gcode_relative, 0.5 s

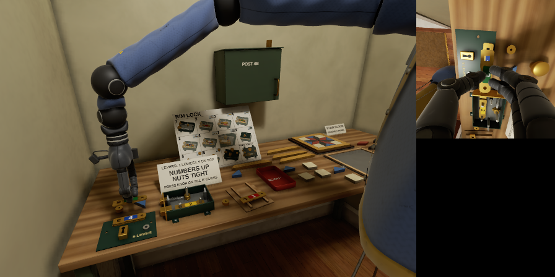R 748 202 100, -6 2 -100, 86 -51 -6, 6, tips 0 -11 176, 15 17 178, -15 17 178. Base. Camera 160 427 484, 66 -68 -34, -73 -68 -5

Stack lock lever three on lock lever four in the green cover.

G91 G1 X5.5 Y8.0 Z-55.5 A0.0 B0.0 C0.0 S0.0
